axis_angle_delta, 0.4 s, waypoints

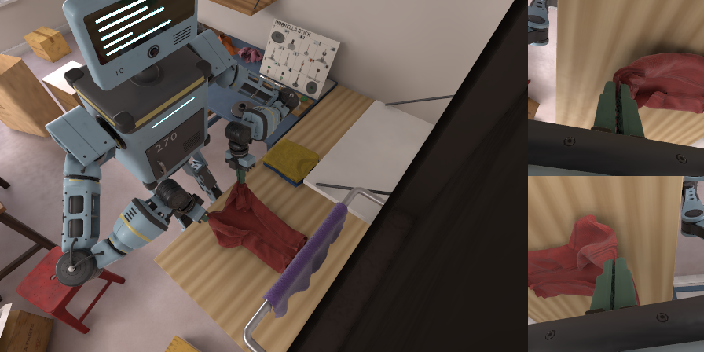R 310 -127 922, 14 24 -96, -99 2 -14, 1. L 302 80 921, 15 -25 -96, 99 8 14, 4. Base. Camera 813 -345 1854, -39 43 -81, 77 63 -4

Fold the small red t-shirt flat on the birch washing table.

right position: -3.3 -0.2 -4.9; rotation: 0.34 0.93 0.17 0.1; gripper: 0.0
left position: -3.4 -0.1 -5.0; rotation: 0.19 0.90 -0.39 0.1; gripper: 0.2
